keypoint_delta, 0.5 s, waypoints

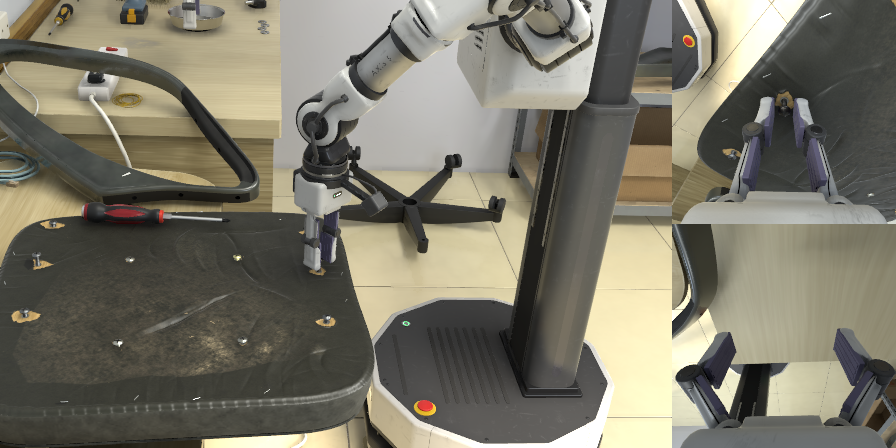R -274 528 1796, 0 100 0, -6 0 100, 96. L 11 663 1098, 0 100 0, -67 0 -74, 20. Camera 767, 3 49 87, 100 -5 0

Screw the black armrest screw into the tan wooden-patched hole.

R500500500500500500500500500 L500500500498500531500500469
